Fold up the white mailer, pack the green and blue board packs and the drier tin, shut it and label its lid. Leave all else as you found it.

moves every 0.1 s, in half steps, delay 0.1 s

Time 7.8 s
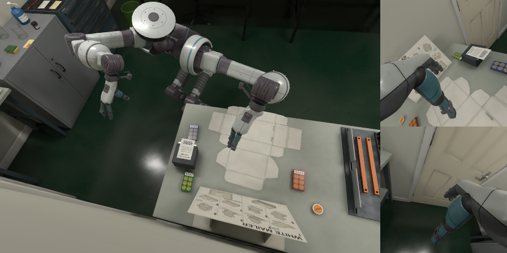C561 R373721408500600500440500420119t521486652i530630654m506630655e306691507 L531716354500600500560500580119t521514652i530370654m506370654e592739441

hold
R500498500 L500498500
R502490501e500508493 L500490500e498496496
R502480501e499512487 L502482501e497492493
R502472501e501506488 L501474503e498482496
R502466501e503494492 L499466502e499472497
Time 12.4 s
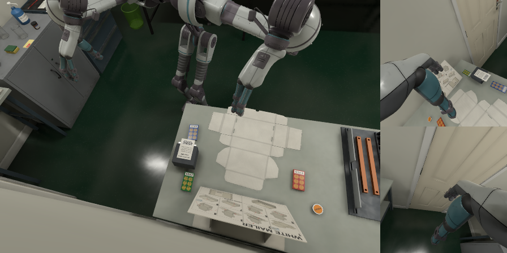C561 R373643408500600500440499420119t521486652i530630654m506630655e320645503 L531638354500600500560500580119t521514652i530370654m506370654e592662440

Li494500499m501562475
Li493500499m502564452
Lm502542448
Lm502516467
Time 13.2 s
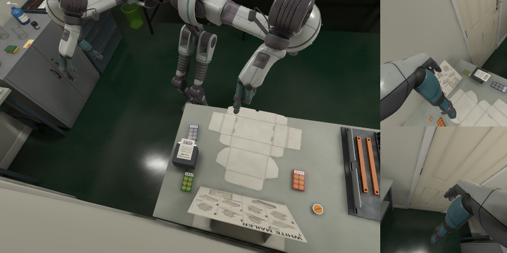C561 R373643408500600500440499420119t521486652i530630654m506630655e320645503 L531638353500600500560500580086t521514652i522371653m509445595e592662440

Ri498500500m500490500
Ri496500500m500463493
Ri493500499m501435468
Ri494500499m502439450
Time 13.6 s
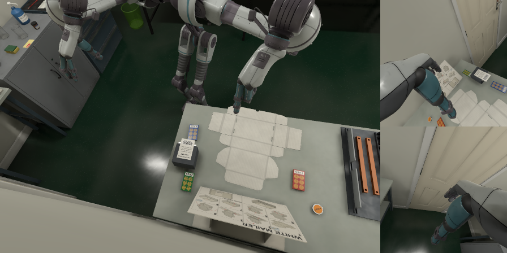C561 R373643408500600500440499420110t521486652i527629653m505605651e320645503 L531638354500600500560500580085t521514652i522371653m508446593e592662440

Rm504464448
hold
hold
Rm500499496
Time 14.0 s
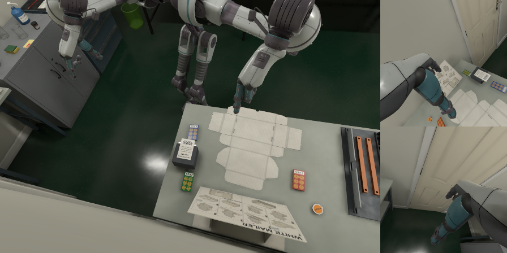C561 R373643408500600500440499420085t521486652i522629653m509555594e320645503 L531638354500600500560500580085t521514652i522371653m508446593e592662440

hold
hold
hold
R482518509498490503500t500503501i499490502e477488535 L460520509496512502500t500497501i499510502
R466536518497480508500t500506501i499486502e451480573 L418540518492522504500t500494501i500514502e496526499
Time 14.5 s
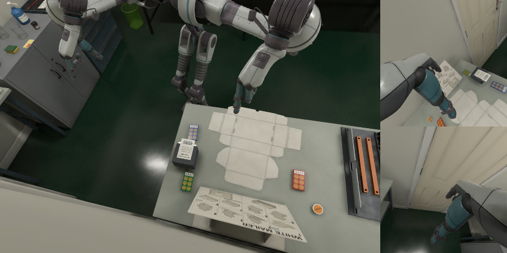C561 R372645408498600499442498418083t521487652i522627653m509554593e318644505 L528639354499600499562502578084t521513652i522373653m508446593e592663440

R453546527496476507500t500509501i499485501e445488586 L395548524491526503500t500491501i500515501
R453548527494474506500t500510500i500488500e452512579 L394544526491528503500t500490500i500512500
R455548525496474507500t500511500i500489500 L397550525491528503500t500489500i500510500
R458544523494476508500t499511500i500489496 L399550522489528505500t500489500i500510496
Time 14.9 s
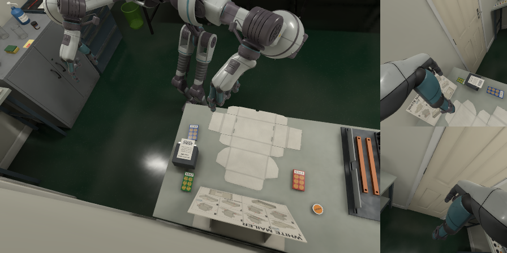C561 R362654413493600495458492409062t522499653i521609654m509554593e308645522 L506649358497600492576507564062t522501653i521391654m508446593e592667440

R461548522494476508500t500511500i501489490 L401552523491528506500t500489500i501511490
R460546524494476508500t500510499i502490485e472556563 L400548524491528506500t500490499i502510485
R459546526496476507500t501510494i503491485e475558563 L398548526491528506500t500490494i502509485
R459546526496474507500t502511487i502497492 L397548525491528506500t501489487i501504492
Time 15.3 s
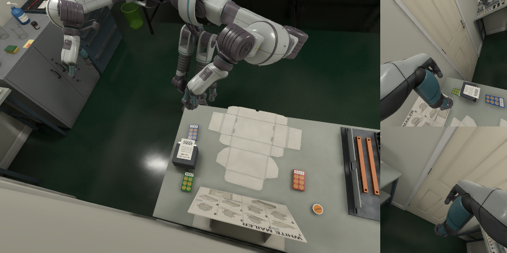C561 R353665418487599489478486403038t522514650i524592637m509554593e302656535 L482661363492599486588514545039t522486650i524407637m508446593e591665439

R459546526494474508500t502511482i501497496 L400550524491528506500t502489482i501504496
R459544526494476508500t501507488 L401550526489528505500t501493488
R461546527496476507500t500504492i500498499 L401550526489528505500t501496492
R461546527496476507500t500500499i500500499 L401550526491528506500t500500499i500500499
